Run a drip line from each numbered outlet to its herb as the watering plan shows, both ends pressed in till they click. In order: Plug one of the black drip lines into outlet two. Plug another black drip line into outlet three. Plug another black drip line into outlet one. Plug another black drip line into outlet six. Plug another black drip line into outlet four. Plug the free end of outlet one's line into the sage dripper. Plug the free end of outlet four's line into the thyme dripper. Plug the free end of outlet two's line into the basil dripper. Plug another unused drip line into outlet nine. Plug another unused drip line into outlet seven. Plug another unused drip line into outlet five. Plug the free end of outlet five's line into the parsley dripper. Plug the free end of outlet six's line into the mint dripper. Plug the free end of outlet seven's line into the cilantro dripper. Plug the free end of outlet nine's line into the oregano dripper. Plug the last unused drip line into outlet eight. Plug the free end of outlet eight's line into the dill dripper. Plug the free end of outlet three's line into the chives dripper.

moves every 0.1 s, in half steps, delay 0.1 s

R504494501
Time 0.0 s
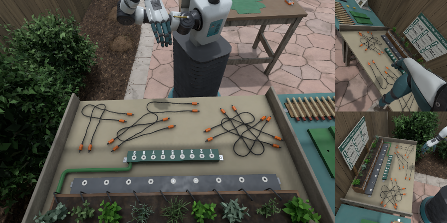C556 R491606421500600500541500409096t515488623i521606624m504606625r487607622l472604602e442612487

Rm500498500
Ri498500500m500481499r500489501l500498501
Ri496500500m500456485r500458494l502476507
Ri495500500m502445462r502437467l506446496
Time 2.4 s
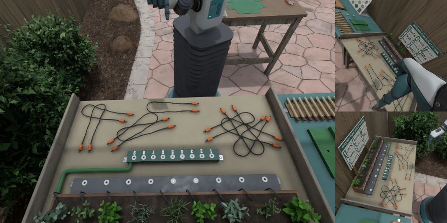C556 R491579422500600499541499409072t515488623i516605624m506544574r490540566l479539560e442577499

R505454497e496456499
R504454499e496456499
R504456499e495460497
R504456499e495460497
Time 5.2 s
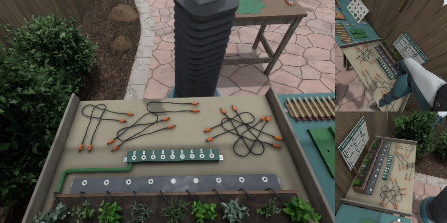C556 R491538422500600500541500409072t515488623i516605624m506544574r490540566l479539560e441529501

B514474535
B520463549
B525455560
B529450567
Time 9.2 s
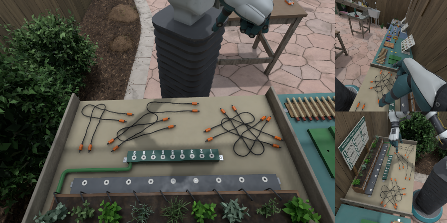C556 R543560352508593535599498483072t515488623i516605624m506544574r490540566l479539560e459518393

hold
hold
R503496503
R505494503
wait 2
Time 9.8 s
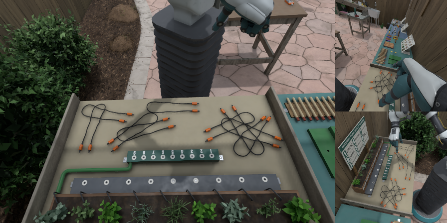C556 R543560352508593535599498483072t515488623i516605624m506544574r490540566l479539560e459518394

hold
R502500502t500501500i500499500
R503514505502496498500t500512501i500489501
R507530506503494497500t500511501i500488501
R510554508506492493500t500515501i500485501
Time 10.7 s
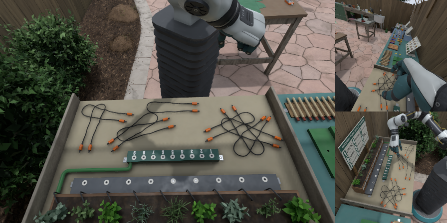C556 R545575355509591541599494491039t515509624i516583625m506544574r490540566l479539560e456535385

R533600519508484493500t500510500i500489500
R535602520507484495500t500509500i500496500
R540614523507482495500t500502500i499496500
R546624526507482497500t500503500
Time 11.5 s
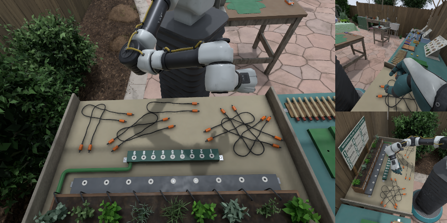C556 R560622364504585553598487513014t515526624i516566625m506544574r490540566l479539560e472602379

R552620534503486507500t499495502i498506502m500500501r500500501l500500501
R554620536502486509500i499506501
R554618536502488511500t499494501
R551614537499488512500i500503500
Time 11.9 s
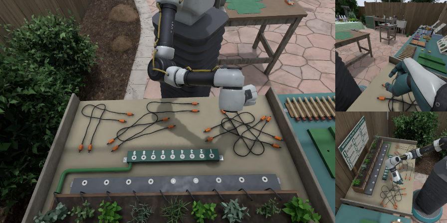C556 R570647370495583556597491522011t515528624i515565625m506544574r490540566l479539559e493626390

R547608537499490514500
R538592531498492512500
R526578522496494507500
R514558513497496503500
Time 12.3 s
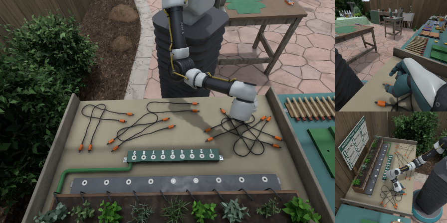C556 R579669377484582556596499529014t515526624i515568625m506544574r490540566l479539560e513635401

R505540507
R501524504
hold
hold
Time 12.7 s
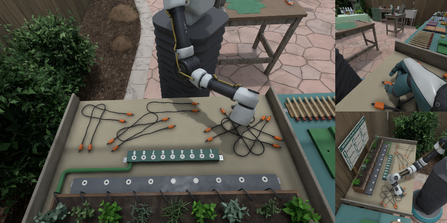C556 R581679379482582555595501531014t515526624i515568625m506544574r490540566l479539560e518636404

hold
hold
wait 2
R498496502
hold
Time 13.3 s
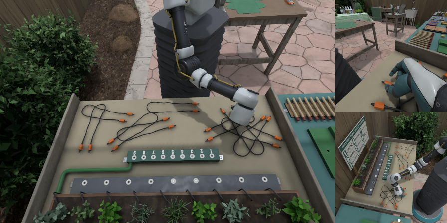C556 R581679379482582554595501531014t515526624i515568625m506544574r490540566l479539560e518636404

hold
hold
R500506502
R500516502
R502524500
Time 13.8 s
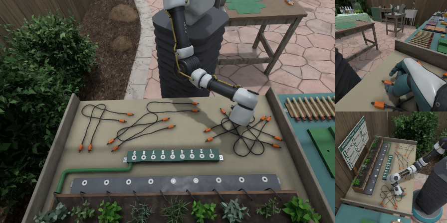C556 R580680378482582554595501531014t515526624i515568625m506544574r490540566l479539560e517636404

R502524500500502500500t500505500i500496500
R500520500
R498514500
R500506500t500504500i500496500
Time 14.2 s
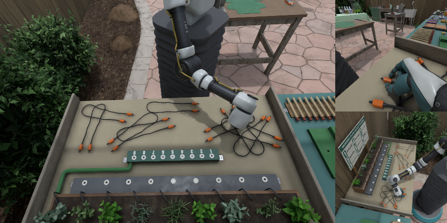C556 R580685378482582555595501530009t515530624i515564625m506544574r490540566l479539560e519635404

Ri500496500
Rt499504500
Rt499504500i500495500
Rt499504500i500495500
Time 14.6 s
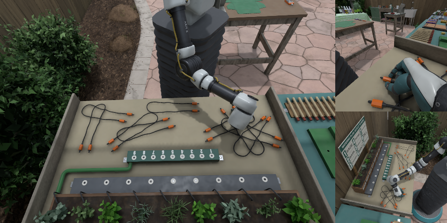C556 R581686378482582555595500530005t516532625i516561625m506544574r490540566l479539560e520635404

Rt498505500i500495500
Rt499504499i500496499
Rt499508497i501493497m500500498r500500498l500500498
R497502503t500509496i502491496m500500497r500500497l501500497
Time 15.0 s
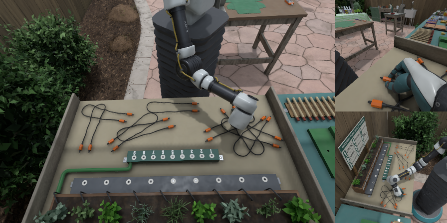C556 R581686378482582555595500530003t516534625i515560626m506544574r490540566l479539560e520635404

R497494503t500513495i502488495m500500497
R499480504t500515495i502486495m500500497r500500497l501501497
R496462499496502501500t500512496i501489496m500500497r500500497
R492450490492504500500t500507498i501493498m500500497l500500498
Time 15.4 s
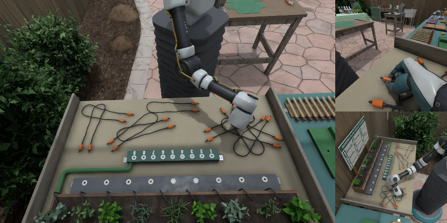C556 R581684378482582555595501530002t516535624i516559625m506544570r490540562l479540556e519635404

R482452480481506502500t501506499i501495499m500500497r500500497l500500498
R471462465471510504500m500500497l500500498
R461470453460516504500i501494498m500500497r500501498l500501498
R454476445454520505500t501508497i501492497m500500497
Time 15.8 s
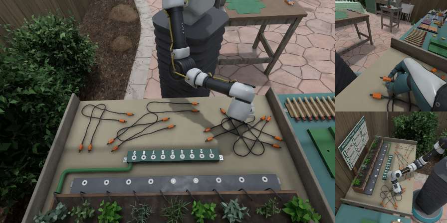C556 R576676372484589542597507524002t516534624i516560626m506544567r490540559l479540553e512636404

R450478444450520506500i501492497r500501498l500501499
R450478444450520506500t500506498i501495498m500501498r500501498l500501499
R452480447450518504500t498498502i499502502m500499510r500500508l500498507
R468486467467512501500
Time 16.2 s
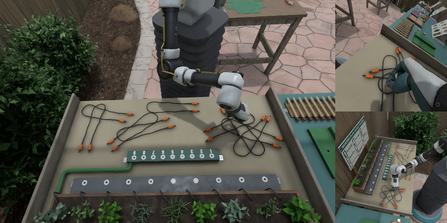C556 R567672359485598512599515506000t516541622i517553623m507545564r490541557l478541552e498637405

R486494487t499500502
Rt500503501i500497501
Rt500504500
Rt500500499i500497500
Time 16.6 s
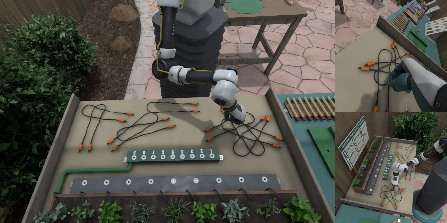C556 R564671355485599503599515501000t515541625i516555626m507543574r490541566l478539559e492637406

R500488502t500485499i498517500
R500472502t500485500
R501462506504496499500i499512499
R505460515510492500500t500495500
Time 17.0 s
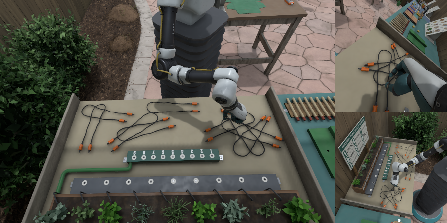C556 R564668355485599503599515501012t515529624i515568626m507543574r490541566l478539559e492636405

R508476528518484500500
R510498539527476500500
R508518549533470499500
R509524553537468498500
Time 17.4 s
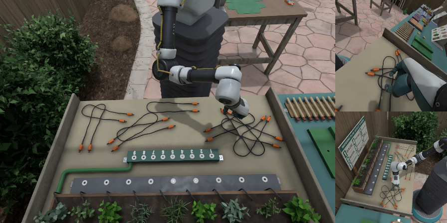C556 R565666361484598515598514516014t515526624i515567626m507543574r490541566l478539559e493634401

R508526551538470496500
R508528549534472495500
R504534538526478495500
R504540528517486496500
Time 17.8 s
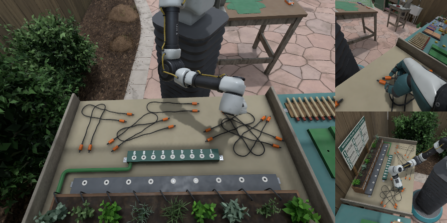C556 R566672372481592534592505538014t515526624i515567626m507543574r490541566l478539559e499635401

R501538515511494498500
R500530508
R500516502
hold
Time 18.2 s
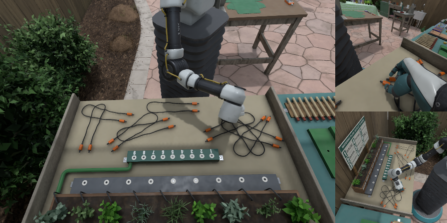C556 R566679374481590540591501542014t515526624i515567626m507543574r490541566l478539559e503636403

hold
hold
R498498502498500500500t500501500i500498500
R496500501496502499500t500505499i500494499m500500499r500500499l501500499
R492502500494502499500t500504500i500496500m499500500r500499500l501500500
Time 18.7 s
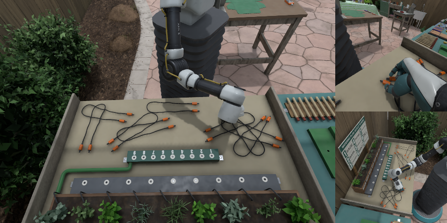C556 R566679374481590539591501542013t515526624i515567626m507543574r490541566l478539559e503636403

R490504500494504499500i500496499
R492506498i500500501
R496512499498502498500t500502499i500496499m500500499r500500499
R500516500t499500500i500501500m500501500r500501500
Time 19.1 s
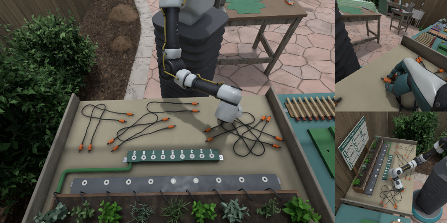C556 R564681374483591537592501540008t515530624i515563626m506543574r490540566l479539559e500637404

R500520502498500500500t500499500
R502516502t500499501m500500501
R502510502t500504500i500497500
R503504503
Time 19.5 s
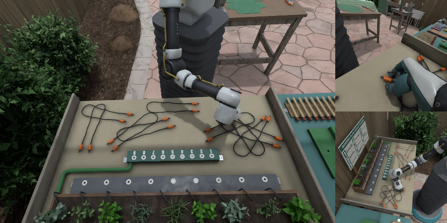C556 R564685373483592536592501540008t515530624i515563625m506544574r490541566l479539559e501637405

Rt500505500i500496500
Rt500502500i500496500
Rt500503499i500497499m500500499
Rt500507498i501493498m500500497r500500497l500500498
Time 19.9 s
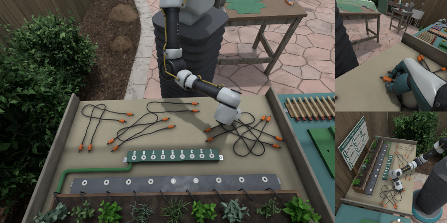C556 R565685373483592536592501540004t515533625i516560626m506543574r490541566l479539559e502637405

Rt500509497i501493497l500500497
R502498502t500507498i501495498m500500497
Rt500508498m500500497r499500497l501500497
Rt500504499i500497499m500500497
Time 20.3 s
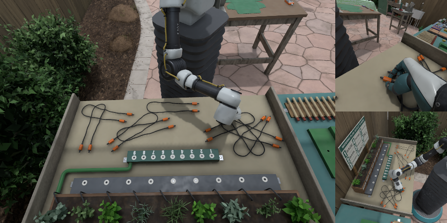C556 R565686373483592536592501540003t515533624i516559625m506544571r491540563l479539557e502637405

Rm500500497r500500497l500501498
Rr500501498
Rr500501499
R502496502t500506499
R502484502t500507498i501495499m500500499r500501499
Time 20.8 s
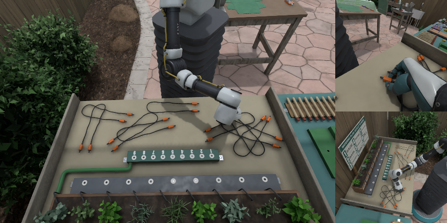C556 R565685373483592536592501540003t515533624i516559625m506544568r490541560l479540554e502637405

R500472502m500500498l500501499
R497458497496502501500i501494498r500501498
R491452492489504502500i501493498m500500498l500501499
R486456479479510502500
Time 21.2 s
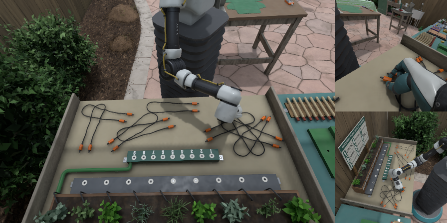C556 R565681373483592535592502539002t515534624i516560625m506544567r490542559l478541554e500637404

R482466468469514504500
R478474459460518504500
R475478454456520503500t502507498l500500499
R473482453454522503500t502509498i501492498m500501499r500500499
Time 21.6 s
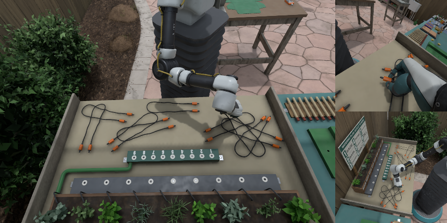C556 R561674366484597518595510530003t515534624i516559625m506544565r490542558l478541553e492635403

R471482453454522503500t501506498i500494498
R469484453455522501500t501507498i501493498
R468484450453520500500t501508497i501492497m500500499
R467484452453520500500t501510497i501491497r499501499l500500499
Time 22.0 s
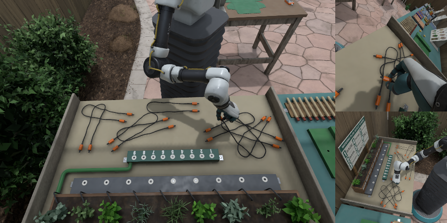C556 R555671355484598490598518510003t515534624i516559625m506545565r490542557l478541552e481634406

R468484450453520500500t502512496i502489496m500500499
R466484450453520498500t502513496i502488496m500500499l500501499
R464484449453520498500t502515495i502487495r500500499
R463484451451520498500
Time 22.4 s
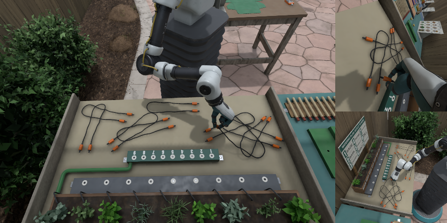C556 R548668343481591462598517491003t515534624i516559625m506545564r489543557l478541551e473634410

R462484449451518500500
R462486449451516500500
R460488447451516502500
R462492447451514502500
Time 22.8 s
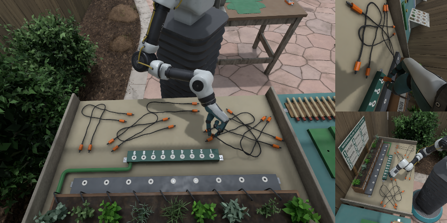C556 R540665332476574437596509474002t515534624i516559625m506545563r490543556l478542551e468633416

R464494447454512505500
R471500455460508506500
R477508464468506505500
R488522479481502504500
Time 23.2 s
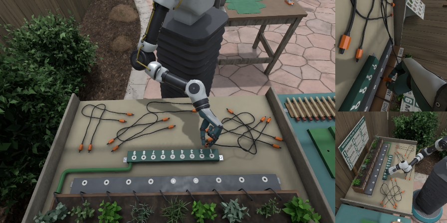C556 R533663321469552420593501465002t515534624i516559625m506545563r490543556l478542551e466634419

R496532491t502512497i502489497
R500532498498500502500t502508498i501494498m500500499
R502524500t502506499i501495499m500500501
R502512500r500500501l501499501
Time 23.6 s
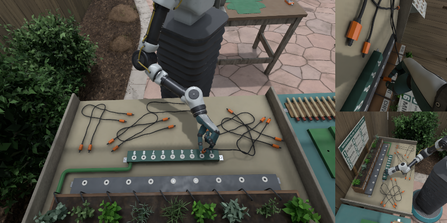C556 R531668318467544416593500464002t515534624i516559625m506545563r490543556l478542551e468635420

hold
hold
hold
hold
hold
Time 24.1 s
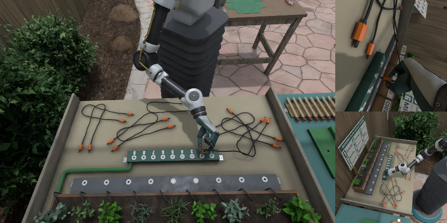C556 R531670318467544416593500464003t515534624i516560626m506545564r490543557l478541552e469636421

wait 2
R500500498497500495500
R498504498493500492500
R498506500492500490500
R498506500492500490500
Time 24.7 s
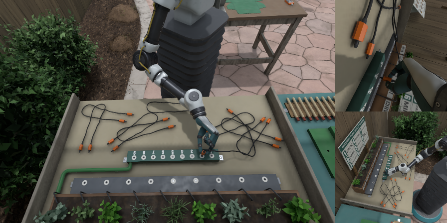C556 R531671317468543416593497464003t515534624i516560626m506545564r490543557l478541552e468635420

R500508500495500493500
R502508500
R504506501
R502502500
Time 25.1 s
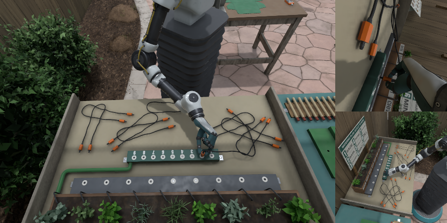C556 R530673317470542414593491464003t515534624i516560626m506545564r490543557l478541552e468635420

R502502500
hold
R502502502
hold
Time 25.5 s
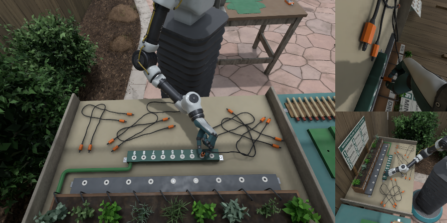C556 R531674317470542414593491464003t515534624i516560626m506545564r490543557l478541552e468635420

R502504500
R502504500t502507498i501492497
R500506500t503509497i501490496
R500506500t503510497i501489496m500500499r500500499
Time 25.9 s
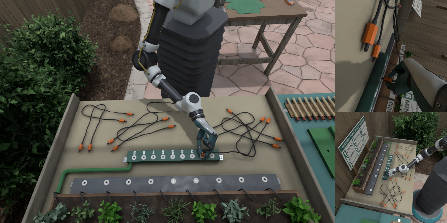C556 R531674317470542414593491464002t515535624i516560626m506545564r490543557l478541552e468635420

R500506500t504511496i502488496l500501499
R502508500t504513496i502486496
R502508500i502486495
R502506500
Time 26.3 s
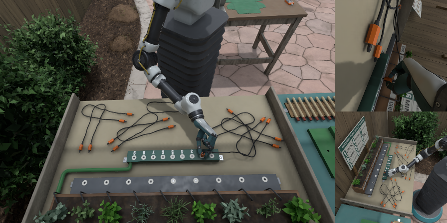C556 R531675317470541414593491464002t515535624i516560625m506545563r490543556l478542551e469635420

hold
hold
R498506502t506516494i503483493
R498508502t507524490i505475489
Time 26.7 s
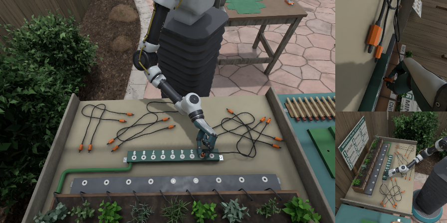C556 R531676317470541414593491464001t514535624i516559625m506545563r490543556l478542551e469636420

R495512503t507526489i505474488
R495514503
R493516505
R493518505
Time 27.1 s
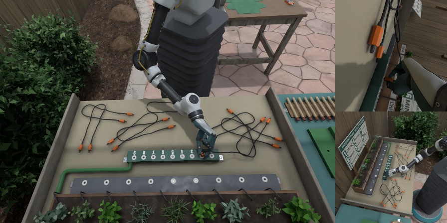C556 R530676317471541414593491464000t514537623i516559625m506545563r490543556l478542551e468635420

R491520502
R491520502
Rt507520491
R493510496t502512495i504481492
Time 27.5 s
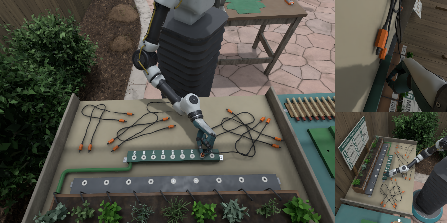C556 R530678319471541414593490464000t515543621i516557624m506545563r490543556l478542551e468635421

Rt502514494i504480491
Ri501479490l501500501
Rt503515493i499479490
Rt504512495i502480491m500500501
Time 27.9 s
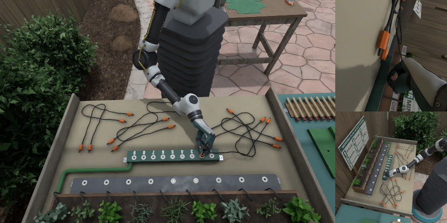C556 R530679319471542414593490465000t514545621i518557625m506545563r490543556l478542551e468635421

R493500492t502506498i500485494m500499503r500499502l500500501
R494492491t502494502i500498499m500499504r500499504l501497503
R494488491t501485503i499507500m500499506r500498508l501497505
R496482491t501484503i499509501l501498506
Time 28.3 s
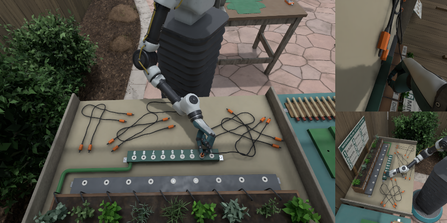C556 R530679319471542414593491464000t514544621i516557625m507544566r490542558l478541553e468635421

R500474492t500485502i499509501
R505468495t500503501i499503501m500500505r500500503l500500503
R509466498t500506500
R508470500
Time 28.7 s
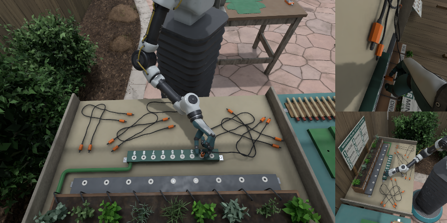C556 R530675317470542414593491464012t515528624i515566625m507543571r490540565l479539559e467635420

R506480499t500506500
hold
hold
Rt500505500
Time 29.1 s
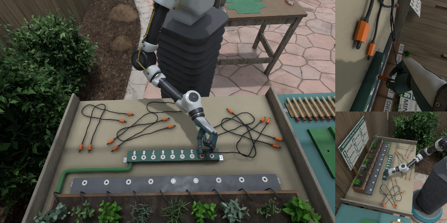C556 R531671317470542414593491464003t515537625i515566626m507543574r490540566l479539559e467635420

Rt500505500
Rt500502499i501496499
Rt501505497i502491498m500500499r500500499l500500499
Rt501511496i502486497m500500497r500500497l500500497
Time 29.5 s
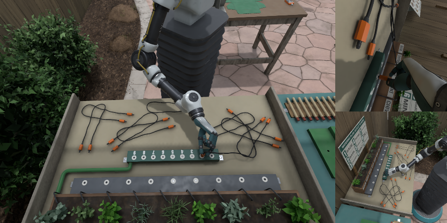C556 R530671317470542414593491464000t515540625i515566626m507543574r490540566l479539559e467635420

Rt502513495i502487496l501500497
R504498501t501510497i501492498m500500497r500500497
Rt501506498i500497499m500500497r500500497l501501497
Rm500500497
